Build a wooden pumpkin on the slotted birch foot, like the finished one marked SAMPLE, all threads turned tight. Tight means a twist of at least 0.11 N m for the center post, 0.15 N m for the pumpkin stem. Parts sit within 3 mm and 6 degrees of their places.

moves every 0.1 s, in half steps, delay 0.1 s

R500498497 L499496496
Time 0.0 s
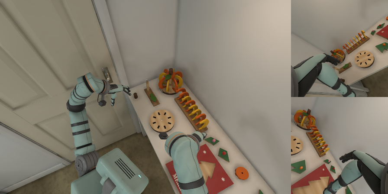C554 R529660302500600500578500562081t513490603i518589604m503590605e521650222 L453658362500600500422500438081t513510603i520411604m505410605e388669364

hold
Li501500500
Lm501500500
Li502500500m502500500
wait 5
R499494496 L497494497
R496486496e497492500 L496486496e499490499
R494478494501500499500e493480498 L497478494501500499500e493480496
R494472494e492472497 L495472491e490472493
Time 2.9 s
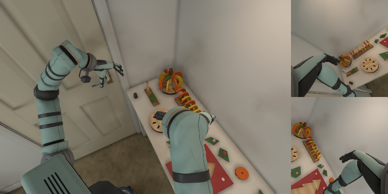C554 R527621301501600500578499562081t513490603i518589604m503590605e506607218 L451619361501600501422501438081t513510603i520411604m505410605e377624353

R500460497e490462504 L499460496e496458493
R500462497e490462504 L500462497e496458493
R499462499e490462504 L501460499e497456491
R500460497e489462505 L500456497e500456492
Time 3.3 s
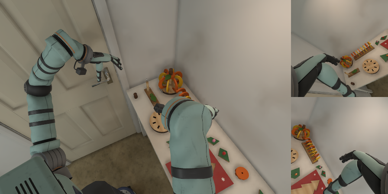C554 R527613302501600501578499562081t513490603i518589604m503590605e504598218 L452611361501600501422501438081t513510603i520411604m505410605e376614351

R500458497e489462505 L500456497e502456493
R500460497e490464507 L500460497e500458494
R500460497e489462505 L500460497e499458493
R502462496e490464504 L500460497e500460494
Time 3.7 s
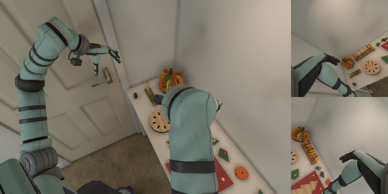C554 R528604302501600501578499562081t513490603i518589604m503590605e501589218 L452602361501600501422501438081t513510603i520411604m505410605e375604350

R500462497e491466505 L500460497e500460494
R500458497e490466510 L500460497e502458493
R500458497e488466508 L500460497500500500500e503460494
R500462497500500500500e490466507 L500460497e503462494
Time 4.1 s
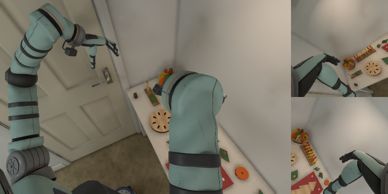C554 R528596302501600501578499562081t513490603i518589604m503590605e498581219 L452594362501600500422501438081t513510603i520411604m505410605e375595348

R500464497e493466507 L500462497e502462496
R502462496e493466507 L500460497e502460496
R500462497e493466507 L502462496e502460496
R500462497e493466507 L500462494500500500500e502460496
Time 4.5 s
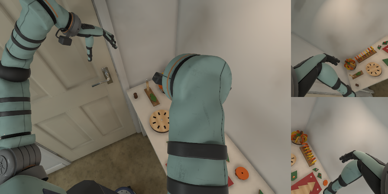C554 R528588302501600500578499562081t513490603i518589604m503590605e496573219 L452585362501600500422501438081t513510603i520411604m505410605e374586347

R500458497e491464508 L500458497e504460496
R502460496e493466507 L500458497e504460496
R502464496e494466506 L500462497e503462497
R499464496499500501500e494466506 L500462497e503464497
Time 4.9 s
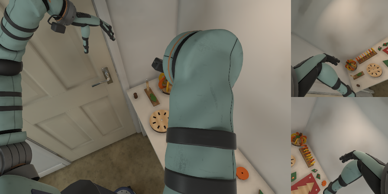C554 R528580302501600500578499562081t513490603i518589604m503590605e495565220 L452577362501600500422501438081t513510603i520411604m505410605e374577346

R500460497e496464507 L500460497e503460497
R500458497e494462506 L500458497e503456497
R500460497e494462506 L500458497500500500500e504458496
R500462497e496464504 L500460497e504462499
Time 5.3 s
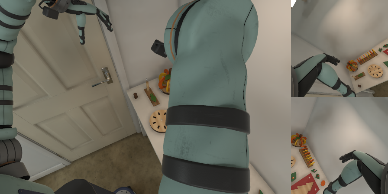C554 R528571302500600500578500562081t513490603i518589604m503590605e493556221 L453568362500600500422500438081t513510603i520411604m505410605e374568345

R500468497e501464499 L502466496e501464501
R502474496e503470497 L502474496e499470501
R502480496e503480500 L499480496e501480501
R499488496e500492503 L499488496e504492502
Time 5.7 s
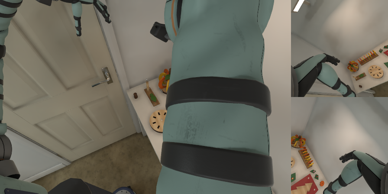C554 R529565303500600500578500562081t513490603i518589604m503590605e494549221 L453563362500600500422500438081t513510603i520411604m505410605e374562346

Re497498503 L500492497500500500500
R499496496
hold
hold
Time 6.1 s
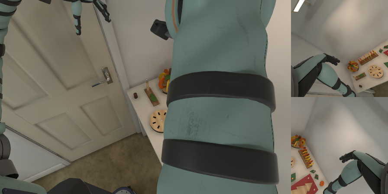C554 R529565303500600500578500562081t513490603i518589604m503590605e493549221 L453563363500600500422500438081t513510603i520411604m505410605e374561346

hold
R499498496501500501500
R496504504504498504500
R488518517507492510500
R478534532511488517500e514520509
R469548546518484525500e520526509
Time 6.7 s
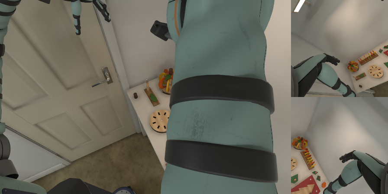C554 R527569306494600503576502565081t513490603i518589604m503590605e495551222 L453563362500600500422500438081t513510603i520411604m505410605e374561346

R457556557525482535500e527536511
R443560562530482546500e534546509
R432558565537486556500e539556507
R425550566542490568500e542566507
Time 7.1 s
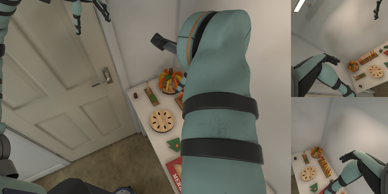C554 R515582320464592519565510576081t513490603i518589604m503590605e502560223 L453563363500600500422500438081t513510603i520411604m505410605e374561346

R423534562546496580500e542576507
R432514553548506595500e542580501
R454498544545518609500e543592495
R486486532541530619500e541602491
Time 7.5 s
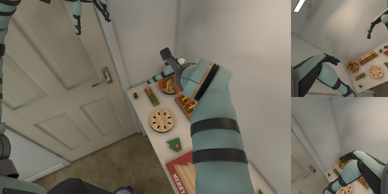C554 R497587335420541543555523580081t513490603i518589604m503590605e511577224 L453563363500600500422500438081t513510603i520411604m505410605e374561345

R522486520533538625500e534604487
R548498510525544631500e526604487
R567524498515548635500
R582560485502552636500
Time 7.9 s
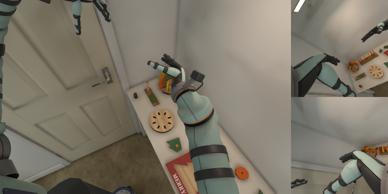C554 R504584341441455567541555573081t513490603i518589604m503590605e517599220 L453563362500600500422500438081t513510603i520411604m505410605e374561346

R583598471488554633500e505606476
R572636457475552631500e499604473
R555676442467550636500e491604473
R533698427464550639500e482602473
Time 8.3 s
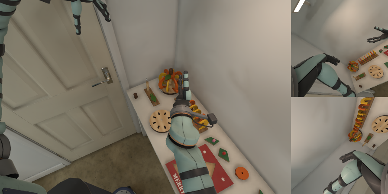C554 R524609335528449581492584554081t513490603i518589604m503590605e518622214 L453563362500600500422500438081t513510603i520411604m505410605e374561345

R512708414462554643500e474600472
R490706402464558645500e467598471
R465688396465560638500e463592466
R443660397464558625500e458580468
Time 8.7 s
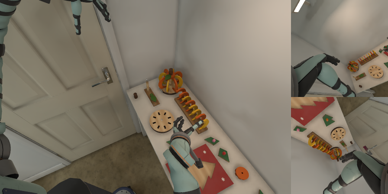C554 R527657315572534561432554550081t513490603i518589604m503590605e511644206 L453563362500600500422500438081t513510603i520411604m505410605e374561345

R431628401463550609500e457570469
R428598406463544595500e458560471
R430574417467536581500e461552473
R438552429470528564500e468540478
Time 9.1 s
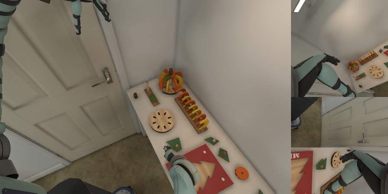C554 R511686293535591521428512568081t513490603i518589604m503590605e502658199 L453563362500600500422500438081t513510603i520411604m505410605e374561346

R449534443475522552500e474530481
R463522458481516538500e479522487
R477512472488510522500e486514491
R489504486494506511500e494506497
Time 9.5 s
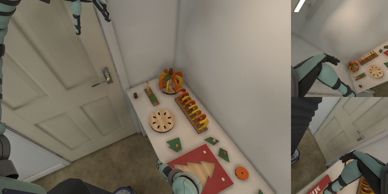C554 R500694281503600502437501578081t513490603i518589604m503590605e497663195 L453563362500600500422500438081t513510603i520411604m505410605e374561345

hold
hold
R499496499
hold
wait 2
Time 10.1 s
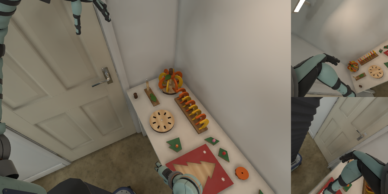C554 R499694280500600500438500579081t513490603i518589604m503590605e497663195 L453562362500600500422500438081t513510603i520411604m505410605e374561345

R499496496
R499494496
hold
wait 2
B502501499
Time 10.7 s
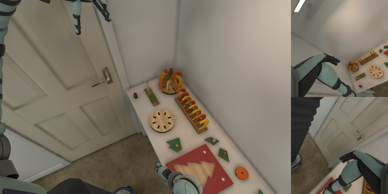C554 R499694280500600500438500579081t513490603i518589604m503590605e497663194 L453562362500600500422500438081t513510603i520411604m505410605e374561345

B509504495
B520509488
L505502509499500501500 B531514482
B540518477
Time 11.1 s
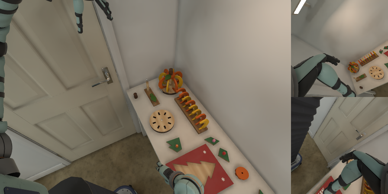C554 R503693281501600501440500580081t513490603i518589604m503590605e500663200 L458561364501600501420501440081t513510603i520411604m505410605e383561354

B548522472
R503502508 B553524469
B556525468
B557525467
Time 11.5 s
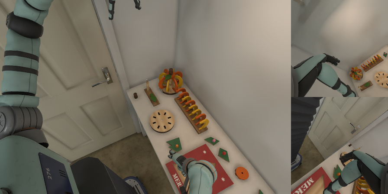C554 R519694296500600500447501585081t513490603i518589604m503590605e508663213 L483563384500600500415500447081t513510603i520411604m505410605e406561378

B556524468
B552523470
B545520473
L494494491 B538517478
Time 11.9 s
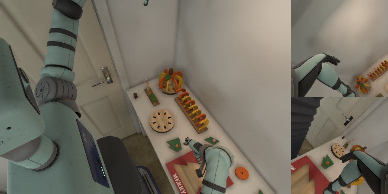C554 R538694308500600500456500590081t513490603i518589604m503590605e518663225 L510563398500600500410500456081t513510603i520411604m505410605e432561400

B529513484
B518508489
hold
hold
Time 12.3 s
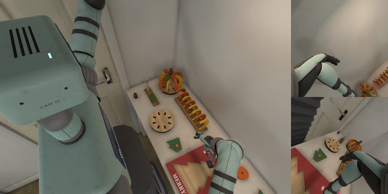C554 R547694313500600499460501592081t513490603i518589604m503590605e522664229 L524563405500600499408499460081t513510603i520411604m505410605e442561407

hold
hold
hold
hold
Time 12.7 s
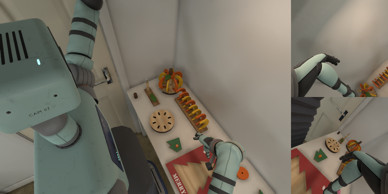C554 R546693311501600500460500592081t513490603i518589604m503590605e523663230 L521562402500600500408500460081t513510603i520411604m505410605e442561407

hold
hold
hold
hold
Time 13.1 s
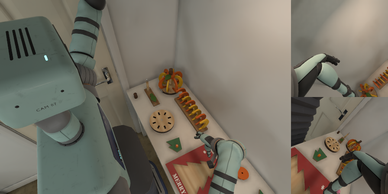C554 R547694312500600500460500592081t513490603i518589604m503590605e523663230 L523563404500600500408500460081t513510603i520411604m505410605e442561407

E500502
E502518
E506547
E511581
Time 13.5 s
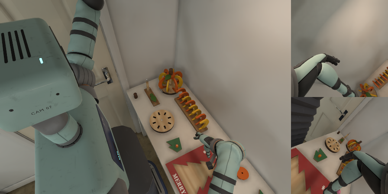C554 R546694311500600500460500592081t513490603i518589604m503590605e523663230 L522562403500600500408500460081t513510603i520411604m505410605e442561407

E515609
E517622
E516619
E513599
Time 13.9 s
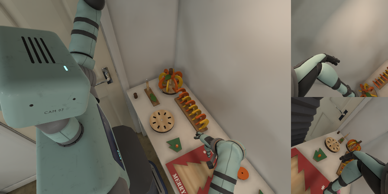C554 R547694312500600500460500592081t513490603i518589604m503590605e523663230 L523562403500600500408500460081t513510603i520411604m505410605e442561407

E509566
hold
hold
hold
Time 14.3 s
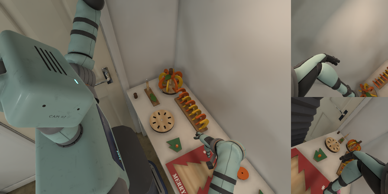C554 R547694312500600500460500592081t513490603i518589604m503590605e523663230 L522562403500600500408500460081t513510603i520411604m505410605e442561407

hold
hold
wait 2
L500500497
L507508495502502501500
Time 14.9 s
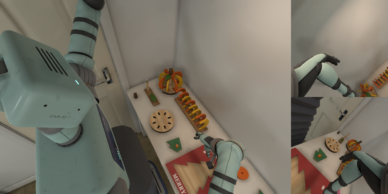C554 R546694312500600500460500592081t513490603i518589604m503590605e523663230 L522562403500600500408500460081t513510603i520411604m505410605e442561407

L516520492505504504500e519514502
L526534490508506503500e529522505
L533548488509508505500e534534509
L540562485509512505500e543546511
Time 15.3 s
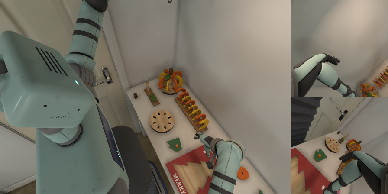C554 R546694312500600500460500592081t513490603i518589604m503590605e523663230 L527569402497600504407499463081t513510603i520411604m505410605e448566408

L542576482509514505500e546562513
L543588481509514505500e549576513
L542598479506514502500e547588511
L538606481501514498500e540606511
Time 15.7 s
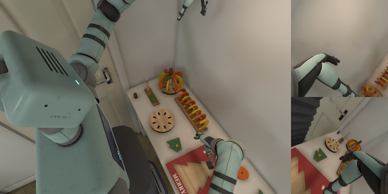C554 R547694312500600500460500592081t513490603i518589604m503590605e523663230 L537588399494599511404498473081t513510603i520411604m505410605e458582411

Re502500504 L528612487498510496500e529618508
L518614494495506493500e518630504
L506614502492502491500e505642497
L490614515489494489500e489648489
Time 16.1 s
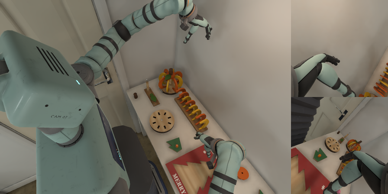C554 R547694312500600500460500592081t513490603i518589604m503590605e522663230 L544613397499600509402501480081t513510603i520411604m505410605e462611412

L475616531487484490500e466652481
L459614546487476490500e451644472
L442612558489470491500e436634465
L421610568491464495500e425622456
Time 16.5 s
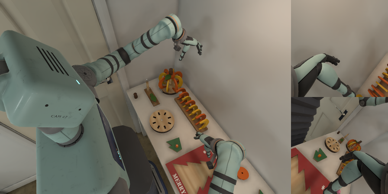C554 R547694312500600500460500592081t513490603i518589604m503590605e522664230 L537639405508600500406507466081t513510603i520411604m505410605e450643406

L404606574493460499500e417608450
L390600576496456502500e414590445
L380592569498456506500e415572443
L376580561500458510500e421556445
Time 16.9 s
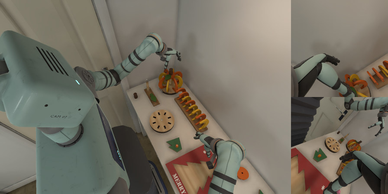C554 R546694312500600500460500592081t513490603i518589604m503590605e522664230 L515663422510599497422505438081t513510603i520411604m505410605e431664394

L379568550501462511500e430542450
L391554539504466511500e439532457
L409538528504474511500e453520466
L435524518501482508500e470512477
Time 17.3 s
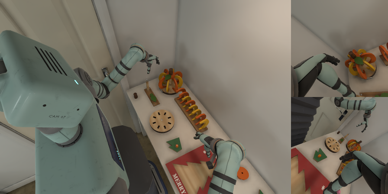C554 R546694312500600500460500592081t513490603i518589604m503590605e523664230 L488677433503600499442501419081t513510603i520411604m505410605e416672384

L464512507501490506500e484506488
L487504500
hold
L501496498
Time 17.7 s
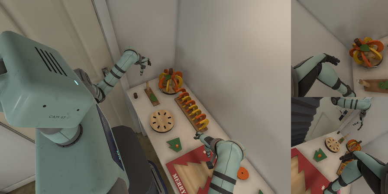C554 R546694312500600500460500592081t513490603i518589604m503590605e523664230 L481680434500600500447500415081t513510603i520411604m505410605e414673382

hold
hold
hold
L498494496
L499492494
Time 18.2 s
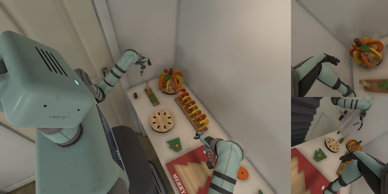C554 R546694312500600500460500592081t513490603i518589604m503590605e523664230 L481680434500600500447500415081t513510603i520411604m505410605e414673382

hold
hold
hold
R500508520t500503501i500497501m500496500 L498516499
R502518540t500507502i500495501m500497500 L498540499t500498501i500505501m500503500
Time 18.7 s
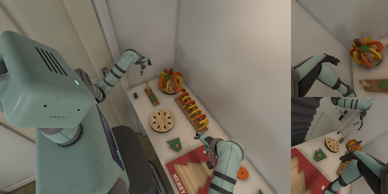C554 R547694312500600500460500592081t513490603i518589604m503590605e523664232 L482680434500600500447500415081t513510603i520411604m505410605e414673382

R504518544t500502501i500499501m500498500 L498558499t500492501i500511501m500508500
R503516538t500505500i500495500m500495500 L497566498t500488501i500514501m500512500
R501508521t500509500i500491500m500489500 L497556498t500489501i500512500m500512500
Rt500511500i500487500m500488500 L498536496t500491500i500511500m500512500
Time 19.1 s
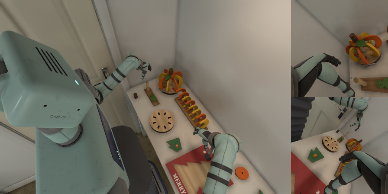C554 R547699322500600499460501592077t513494604i518583605m503584605e523664240 L481694434500600500447499415068t513503604i520424606m505420605e410674377

Ri500488500m500488500 L498516496t500495499i500511500m500512500
Rt500506499i500494500m500489500 Lt500497498i500511500m500512500
Rt500508499i500495500m500495500 Lt500493499i500505500m500511500
Rt500504500i500496500m500496500 Lt500489500i500505500m500505500
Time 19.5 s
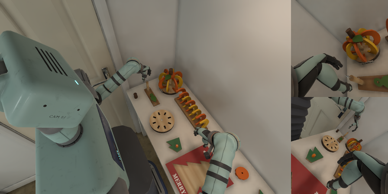C554 R547699321500600500460500592051t513506605i518570605m504569605e523664240 L481697434500600500447500415046t513494605i520437606m505435605e409675377

R498498499t500504500 Lt500488500m500504500
Rt500508500i500495500m500496500 Lt500497500i500505499m500503499
Rt501519497i500488498m500493498 Lt501487498i499508498m500509498
Rt500503500i500498500m500499500 Lt500497500i500499500m500501500
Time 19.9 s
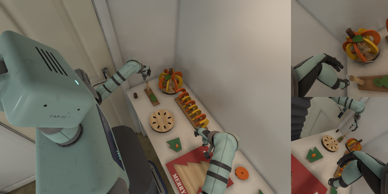C554 R547699322500600500460500592039t513514605i518565605m504566605e523664240 L481697434500600500447500415030t513484604i520442605m505441605e409675377

Rt500495500i500504500m500502500 L498506496t500492499i500502500m500503500
L498524496t499502501i501496501m500496501
L498538496
L498544496
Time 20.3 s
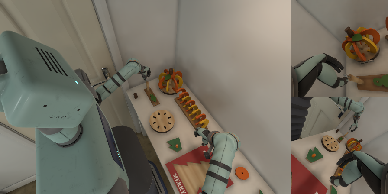C554 R547699322500600500460500592040t513514604i518566605m504566605e523664240 L481701434500600500447500415024t513479604i520442605m505442605e408675375

L500542497i500499500
L498540499
L498528499t500493500i500505500m500505500
Lt500493500
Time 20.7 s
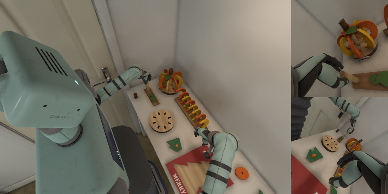C554 R547699322500600500460500592041t513513604i518566605m504566605e523664240 L481711434500600500447500415027t513480605i520441605m505441605e407676374

L500498497i500505500m500505500
Lt500494500i500506500m500505500
Lt500495500i500505500m500505500
Lt500498500i500506500m500501500
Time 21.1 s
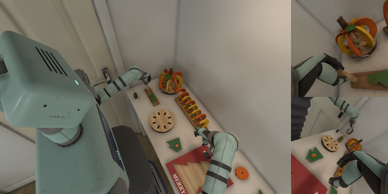C554 R547699322500600500460500592041t513512604i518566605m504566605e523664240 L481712434500600500447500415014t513473605i520448606m505447605e407676374

Lt500496498i499502499m500501499
Lt501490496i499503498m500504498
Lt502485495i499505498m500506497
Lt501489497i499505499m500505498
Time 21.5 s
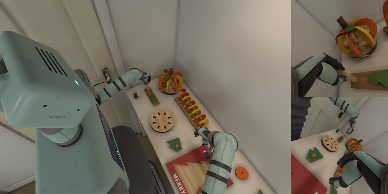C554 R547699322500600500460500592041t513512604i518566605m504566605e523664240 L481712434500600500447500415011t513472604i520449605m505447605e407676374

Re515486491
R498496499e540462475 Li499505498
Re555444469
Re558434472
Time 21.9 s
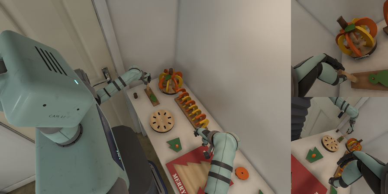C554 R547699322501600499460501592041t513512604i518566605m504566605e530656235 L481712434500600500447500415011t513472604i520449605m506447605e407676374

Re554428479
Re549426490
Re544424499
Re539424505
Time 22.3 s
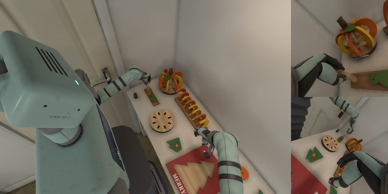C554 R547699322501600500460501592041t513512604i518566605m504566605e541640233 L481712434500600500447500415011t513472604i520449605m506447605e407675373

Re533426513
R487506507501510506500e518458516 L498482499
R469518524499526512500 L498460499
R450530537500544520500 L503458480500502500500
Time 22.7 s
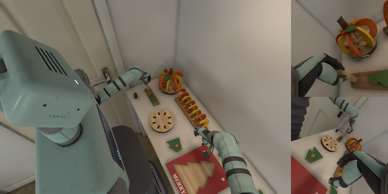C554 R545700323498600499466500594041t513512604i518566605m504566605e545631236 L481710434500600500447500415011t513472604i520449605m506447605e407675374

R440538547501562528500 L513470451500506500500
R437542547505572532500 L523484422500516500500
R437542545511576531500 L533494393500532500500t501489497m499506498
R438540543515576530500 L535496378500544500500t501487496i499506498m499507497e482504478
